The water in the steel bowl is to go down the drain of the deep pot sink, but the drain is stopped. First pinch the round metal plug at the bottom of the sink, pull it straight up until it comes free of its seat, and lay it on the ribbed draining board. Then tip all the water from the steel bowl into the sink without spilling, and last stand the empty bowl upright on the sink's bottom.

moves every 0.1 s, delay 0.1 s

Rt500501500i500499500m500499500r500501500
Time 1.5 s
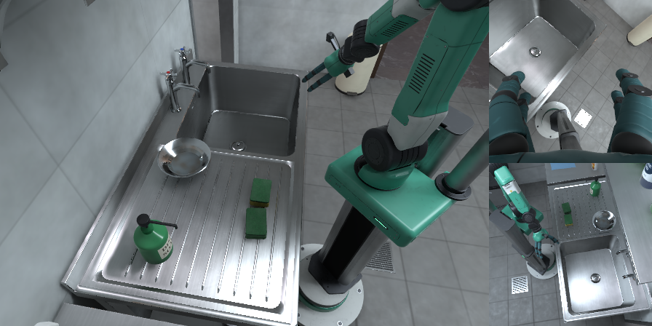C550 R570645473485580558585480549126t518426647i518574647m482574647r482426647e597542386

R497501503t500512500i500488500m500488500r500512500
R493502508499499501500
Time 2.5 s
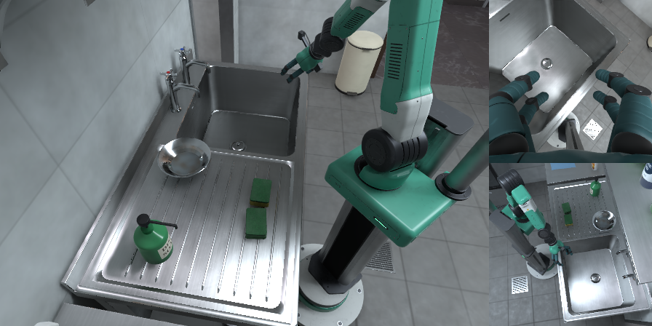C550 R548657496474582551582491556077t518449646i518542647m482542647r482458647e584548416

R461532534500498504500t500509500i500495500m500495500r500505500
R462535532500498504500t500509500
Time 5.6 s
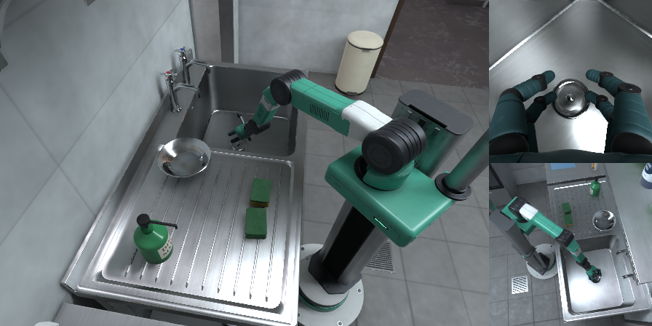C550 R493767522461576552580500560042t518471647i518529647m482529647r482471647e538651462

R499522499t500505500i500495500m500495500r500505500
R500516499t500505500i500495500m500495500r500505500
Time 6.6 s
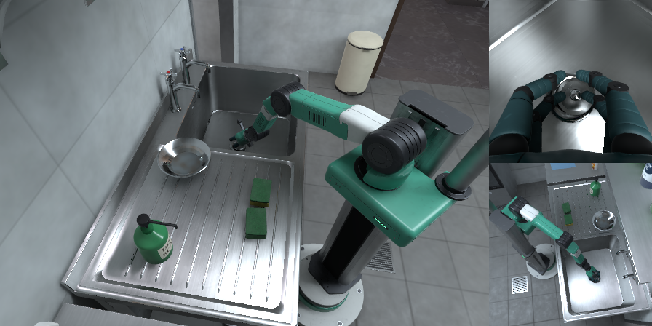C550 R492775522461576552580500560012t518487647i518515647m482526647r482485647e539662460

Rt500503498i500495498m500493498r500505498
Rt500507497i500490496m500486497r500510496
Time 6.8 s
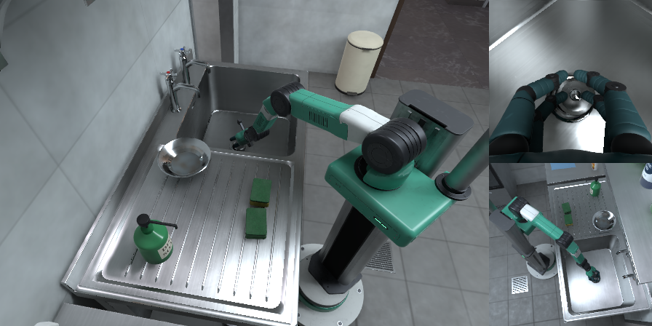C550 R492775522461576552580500560006t518490647i518512647m482525647r482488647e539662460

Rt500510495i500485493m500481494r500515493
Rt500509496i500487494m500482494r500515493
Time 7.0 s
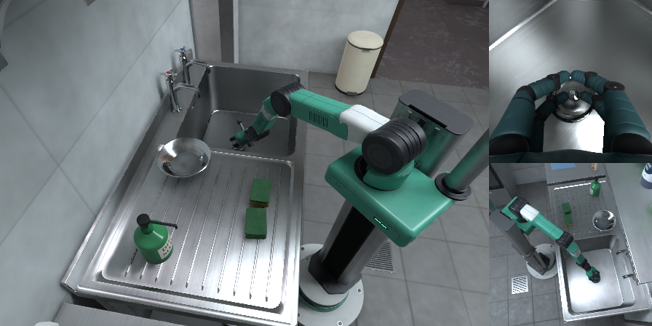C550 R492775522461576552580500560000t518493645i518507644m482522646r482489646e539662460

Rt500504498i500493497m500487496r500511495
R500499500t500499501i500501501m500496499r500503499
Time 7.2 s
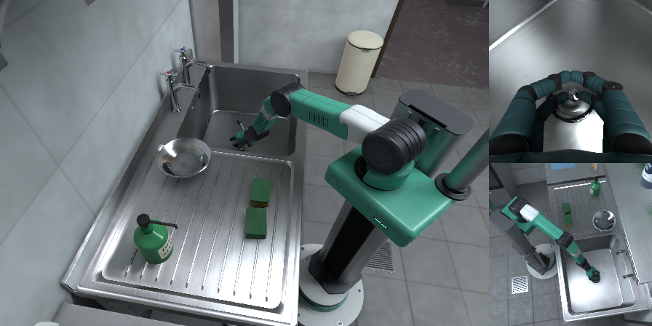C550 R492775522460576552580500560000t518494644i518506644m482521646r482490646e539662460

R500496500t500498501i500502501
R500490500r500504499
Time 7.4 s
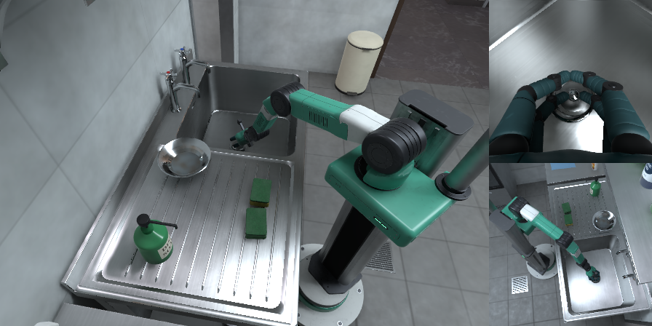C550 R492775522461576552580500560000t518493645i518507645m482521646r482489646e539661460

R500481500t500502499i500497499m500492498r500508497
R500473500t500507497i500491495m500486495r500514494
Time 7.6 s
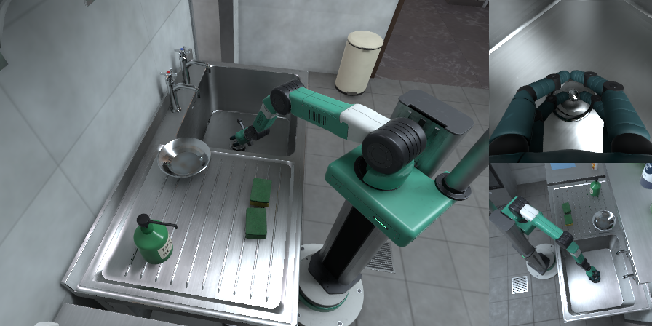C550 R492773522460576552580500560000t518492645i518508645m482521646r482488646e539660460

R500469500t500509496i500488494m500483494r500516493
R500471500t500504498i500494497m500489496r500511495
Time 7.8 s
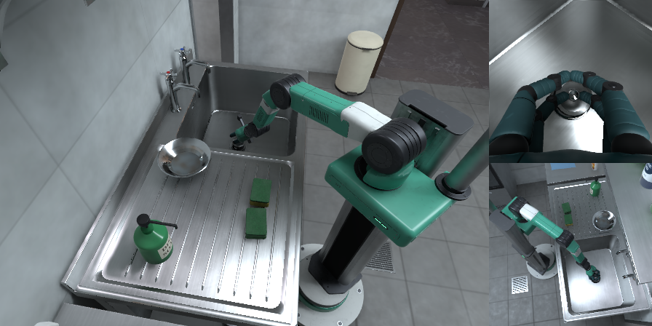C550 R492767522460576552580500560000t518494645i518506644m482521646r482489646e539654461

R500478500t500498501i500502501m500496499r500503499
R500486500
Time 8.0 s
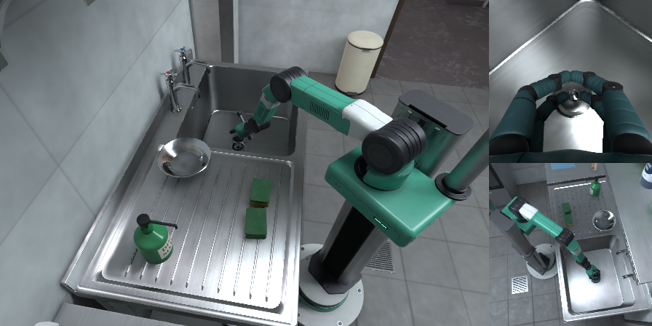C550 R492762522460576552580500560000t518494645i518506644m482521646r482489646e538648462

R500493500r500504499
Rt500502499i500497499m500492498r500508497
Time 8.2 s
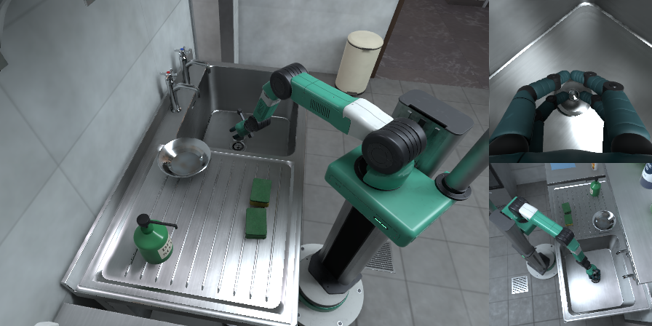C550 R492759522460576552580500560000t518492646i518508645m482521646r482488646e538645462

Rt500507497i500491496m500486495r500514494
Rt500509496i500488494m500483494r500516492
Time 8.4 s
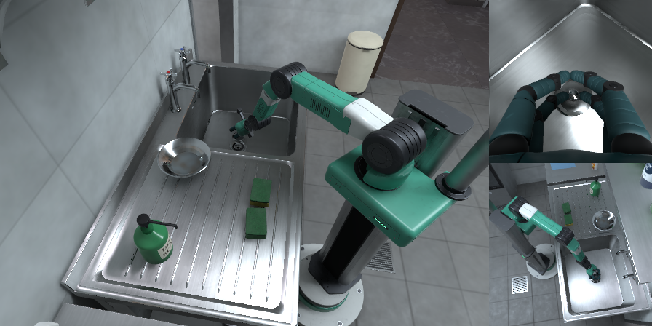C550 R492759522460576552580500560000t518493645i518507645m482521646r482489646e538644462

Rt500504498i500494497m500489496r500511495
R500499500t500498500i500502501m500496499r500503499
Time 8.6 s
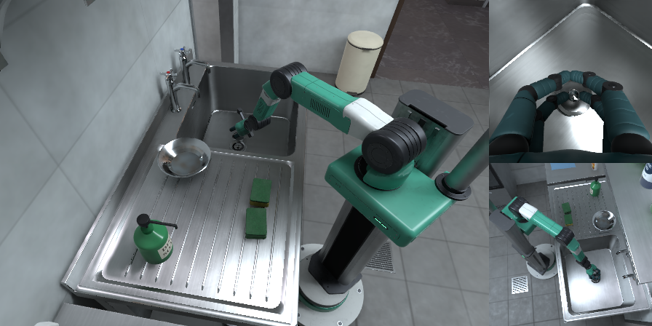C550 R492759522460576552580500560000t518494645i518506644m482521646r482490646e538644462

R500494500r500503499
R500486499
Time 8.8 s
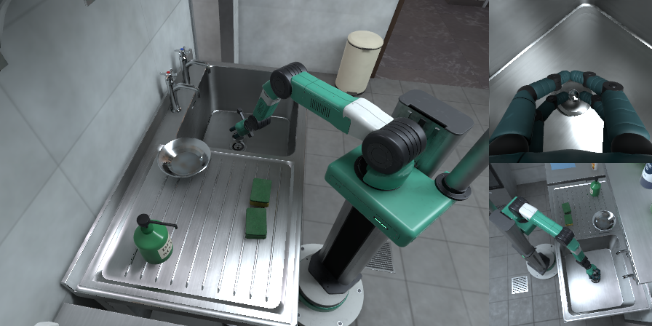C550 R492759522461576552580500560000t518493645i518507645m482521646r482489646e538644462

R501473496500499500500t500502499i500498499m500492498r500507497
R502461491t500507497i500491495m500486495r500513494
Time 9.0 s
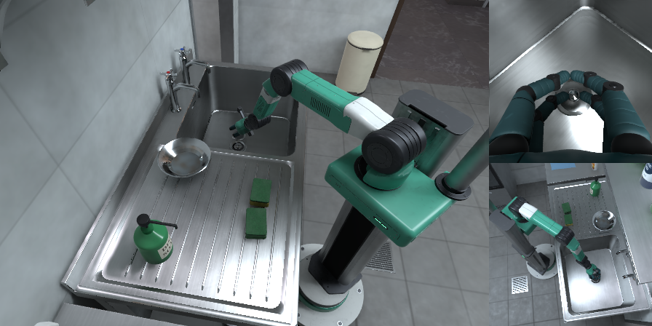C550 R493756522460576552580500560000t518492645i518507645m482521646r482489646e538642462

R504452484499499499500t500509497i500488494m500483494r500516493
R505448477499498499500
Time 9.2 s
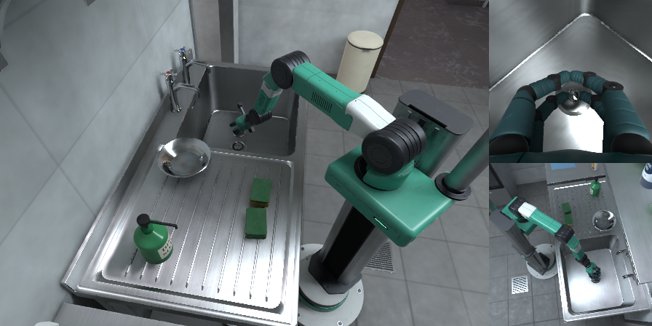C550 R493747520460576552579500561000t518494644i518506644m482521646r482489646e538634462

R505448471499497499500t500499500i500501500m500494498r500505498
R505450467499497499500t500497500i500502501m500496499r500503499
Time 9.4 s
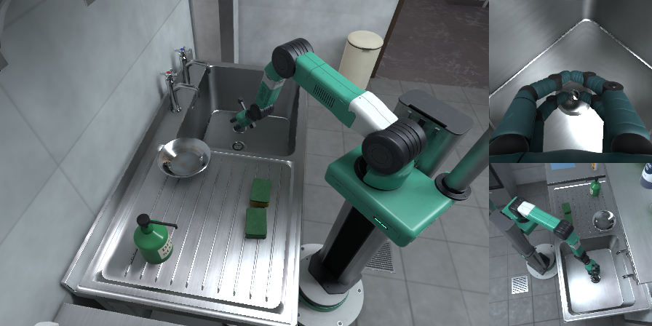C550 R494737515460576551578500562000t518495645i518506644m482521646r482490646e538623460

R505454462498497499500i500502501
R504457459498496498500t500501499i500498499m500492498r500507497
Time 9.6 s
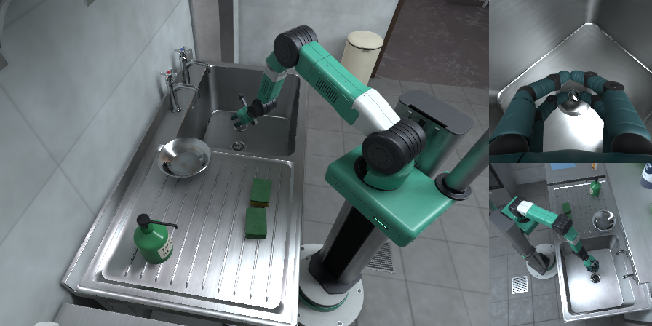C550 R495728508459577550577500564000t518492645i518508644m482521646r482489646e538612457

R503460456498495498500t500507497i500491496m500486495r500514494
R501462454498494499500t500508497i500489495m500483494r500516493
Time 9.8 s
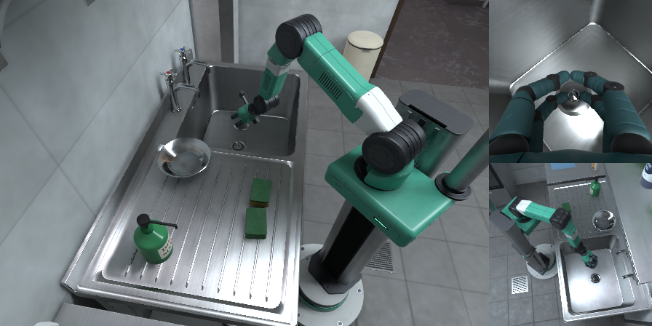C550 R496720500459578547575500566000t518493644i518507644m482521646r482489646e538602453

R500466451498493499500
R499469449498492498500t500499501i500501501m500494499r500505499
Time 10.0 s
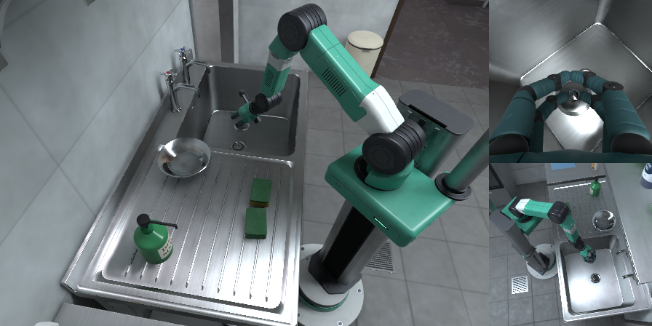C550 R496711488457579544572500570000t518494644i518506644m482520646r482490646e539589444

R498471447499492498500t500498501i500503501m500496499r500503499
R496474446499491499500t500498501r500504499
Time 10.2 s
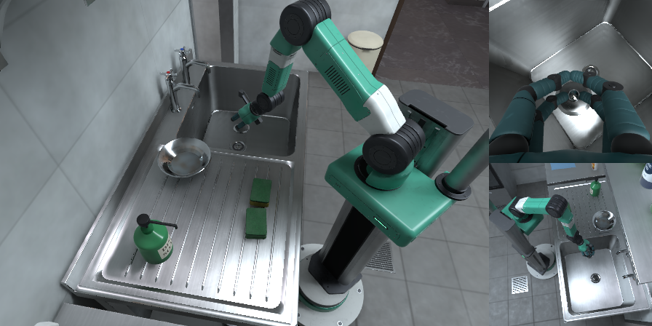C550 R496706481456579542569500573000t518493645i518507645m482521646r482489646e539586441

R495477445499490499500t500501499i500498499m500492498r500507497
R493479445498489499500t500506497i500491496m500486495r500514494
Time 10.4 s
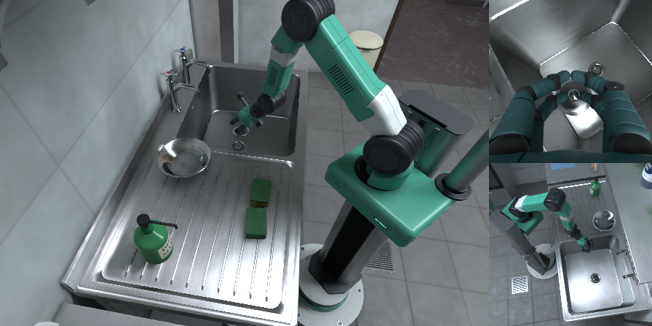C550 R495701470454580539564500577000t518492645i518508645m482521646r482488646e538580435

R492482444499488499500t500508497i500488495m500483494r500516493
R490484443499488499500t500507497m500484494
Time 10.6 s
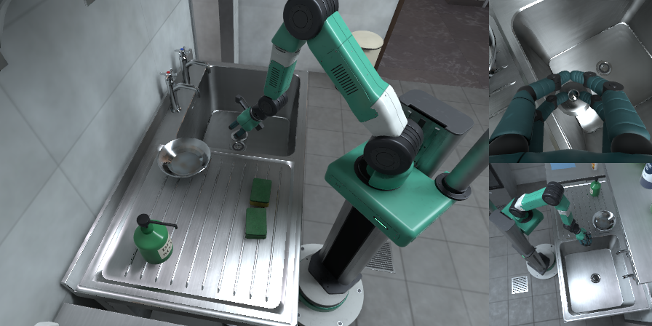C550 R493697459452580535558500581000t518494644i518506644m482520646r482489646e538575428

R489488443499487499500t500499500i500501500m500494498r500505498
R488489443499487499500t500498501i500503501m500496499r500503499
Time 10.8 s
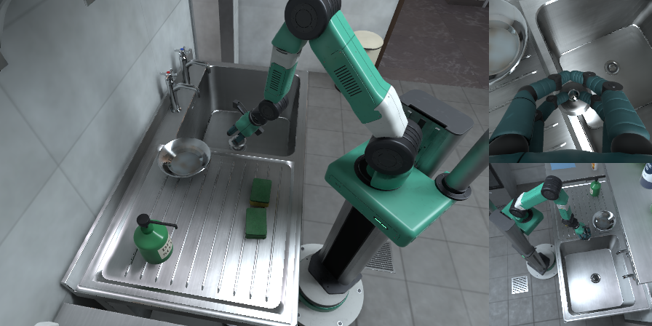C550 R491694448450581531552500586000t518494644i518506644m482520646r482489646e538571421

R487492443499486499500r500504499
R486494442499486499500t500501499i500498499m500493498r500507497
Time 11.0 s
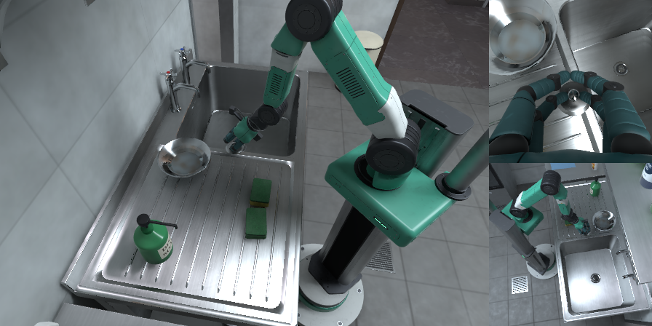C550 R489693437448581526544500590000t518492645i518508645m482521646r482488646e537569415

R484497443499485500500t500506497i500491496m500486495r500514494
R483500443500485500500t500508496i500488494m500483494r500516492
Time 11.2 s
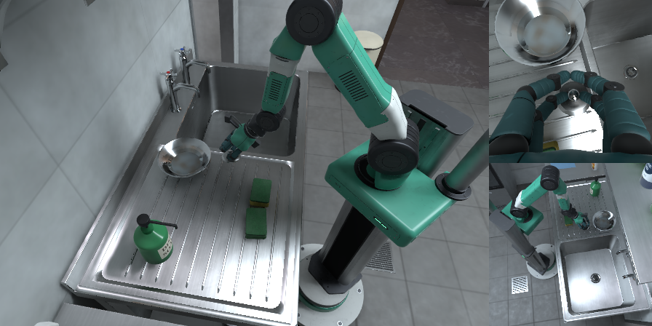C550 R486692425446582520535500594000t518493645i518507644m482521646r482489646e536567408

R482503445500485500500t500507497i500490495m500484494r500516493
R480505444500485500500t500499500i500501500m500494498r500505498
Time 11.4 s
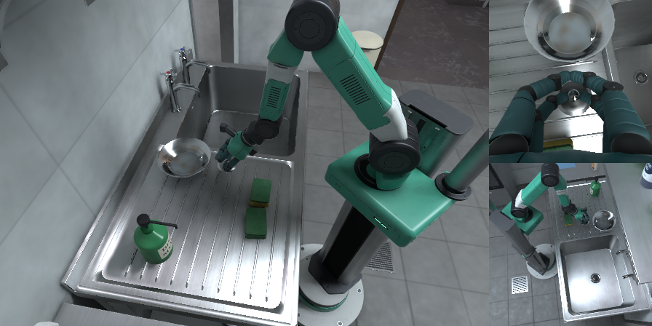C550 R482692414444581515525499597000t518494644i518506644m482520646r482490646e534567402

R479508445499486501500t500498501i500503501m500496499r500503499
R479511448499487501500t500498501
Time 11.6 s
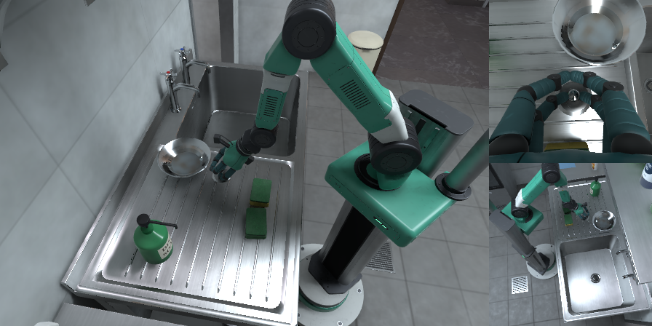C550 R478693403443582510516499599000t518493644i518507644m482521646r482489646e532568396

R482518459500490501500t500501500i500498500m500492498r500507498
R487525470500492501500t500506497i500491496m500486495r500514494
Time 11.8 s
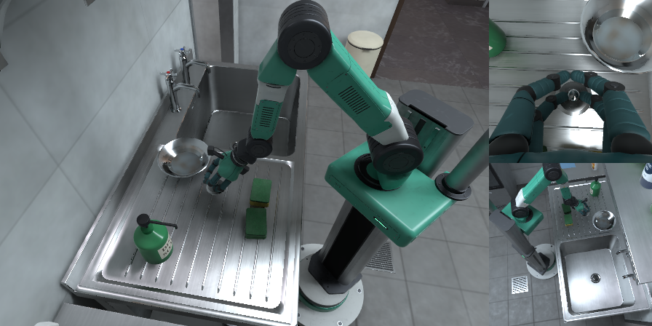C550 R474695393442581505508500600000t518492645i518508644m482521646r482488646e529570390

R493526485t500508496i500489495m500484494r500516493
R497522495t500507497
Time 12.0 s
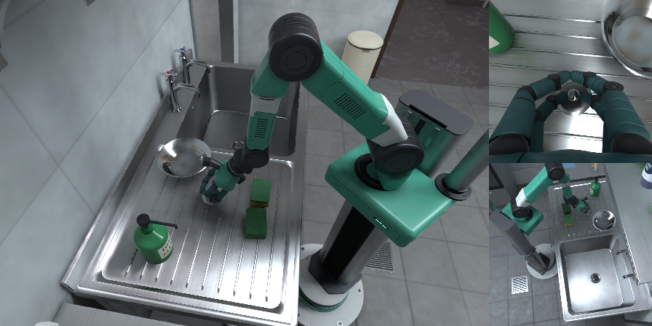C550 R472701388441581502503499600000t518494644i518506644m482520646r482489646e524574387

R500515500t500499501i500501501m500495499r500505498
R501510500t500498501i500503501m500496499r500504499
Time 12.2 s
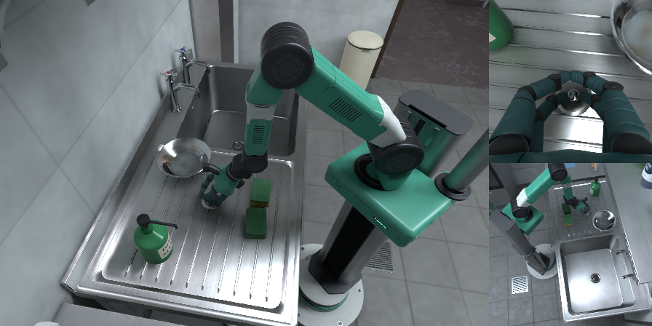C550 R471704388441581502503500600000t518494644i518506644m482520646r482489646e521578386

R500505500m500496499
Rt500502499i500498499m500492498r500507497
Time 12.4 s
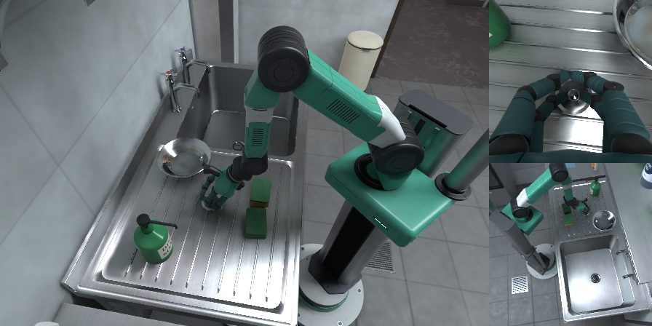C550 R471706388441581502503500600000t518492645i518508644m482521646r482489646e519580386

Rt500506497i500491496m500486495r500513494
Rt500508496i500488495m500483494r500516493
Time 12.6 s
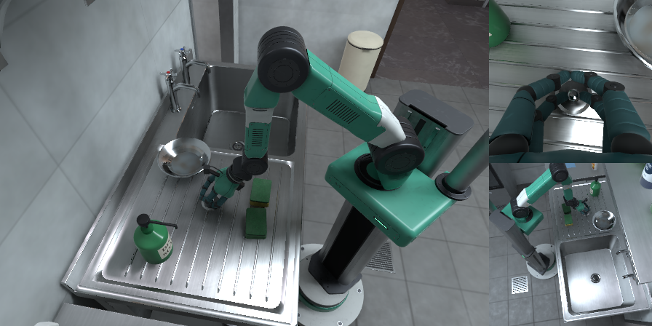C550 R471706388441581502503500600000t518493645i518507644m482521646r482489646e519581386

Rt500506497i500491496m500485495r500515494
R500501500t500499501i500502501m500496499r500504499
Rt500498501i500503501
Rt500498501i500503501m500497499r500503499
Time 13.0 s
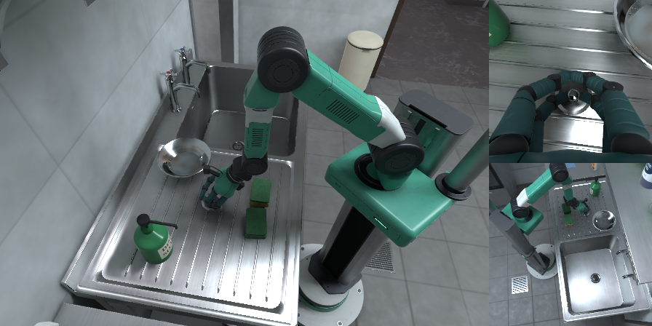C550 R471706388441581502503500600000t518493644i518506644m482520646r482489646e519581386

Rt500491501i500509502m500501500r500496500
Rt500479502i500521503m500509501r500484501
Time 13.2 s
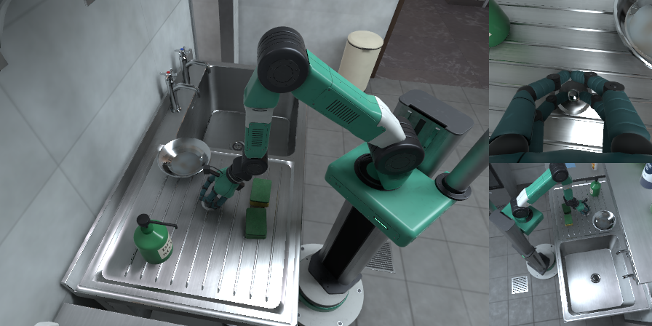C550 R471706388441581502503500600000t518492645i518508645m482521646r482489646e519581386

Rt500474501i500526502m500514501r500477501
Ri500521500r500480500
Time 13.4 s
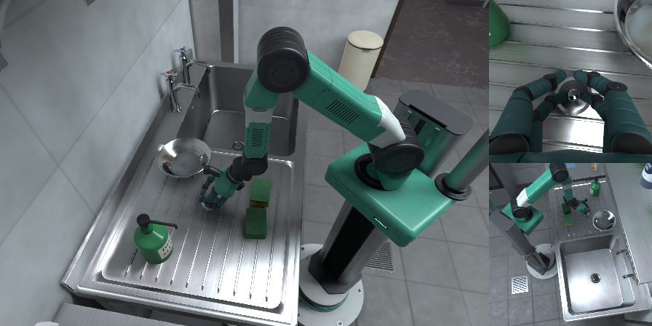C550 R471706388441581502503500600017t518483646i518516646m482523646r482484646e519581386

Ri500511500m500508500
hold
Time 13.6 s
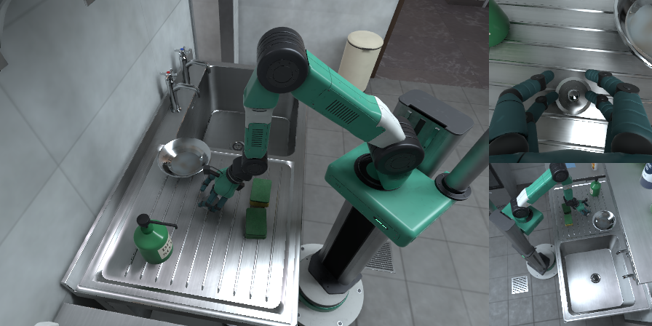C550 R471706388441581502503500600049t518467647i518532647m482533647r482469647e519581386

Ri500501500
hold
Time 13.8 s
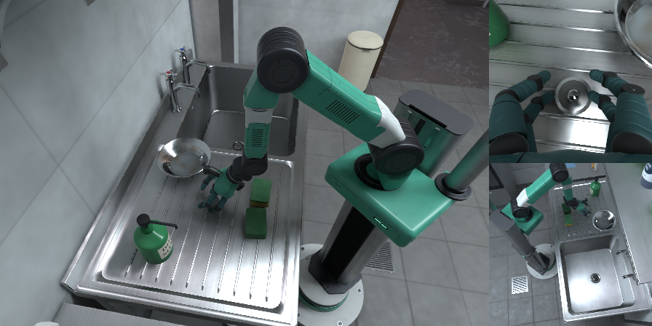C550 R471706388441581502503500600056t518464647i518536647m482536647r482464646e519581386

R500499500
R501498500
R502492500
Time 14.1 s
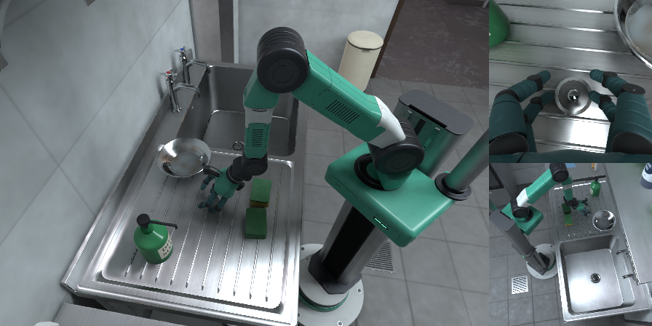C550 R471706388441581502503500600056t518464647i518536647m482536647r482464646e519581386

R503484501
R506470503502497500500
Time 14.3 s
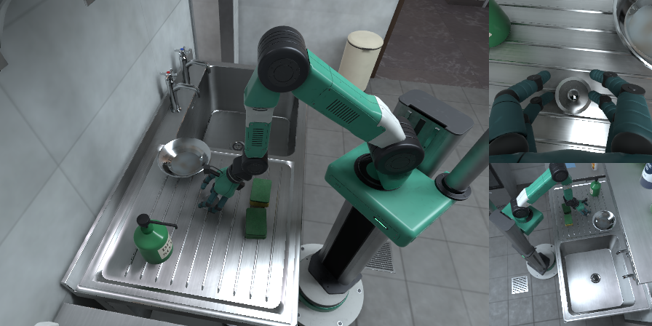C550 R472705388441581502503500600056t518464647i518536647m482536647r482464646e520580386

R509461507506493500500
R509460515514485501500
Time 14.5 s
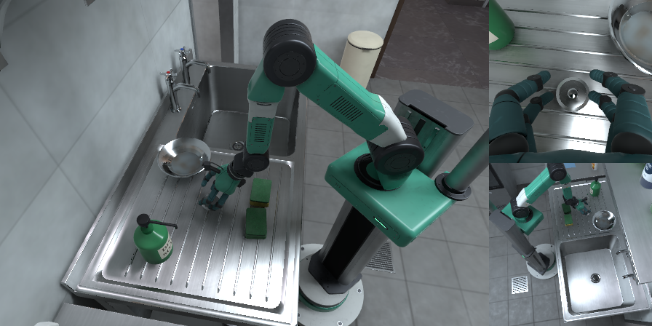C550 R473701388441581502502499600056t518464647i518536647m482536647r482464646e523576387

R508468522521478501500
R505482527525474500500
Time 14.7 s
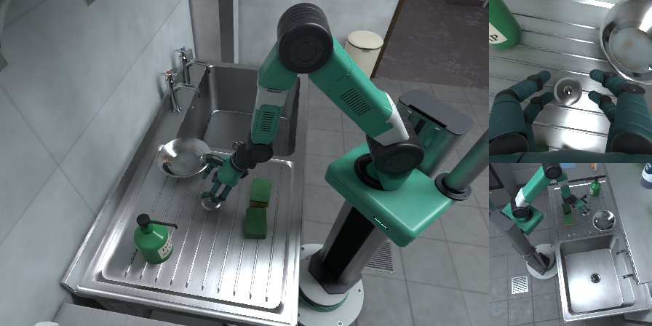C550 R474692390440580503493492599056t518464647i518536647m482536647r482464646e530569388

R503493529526473500500
R503499529527473500500
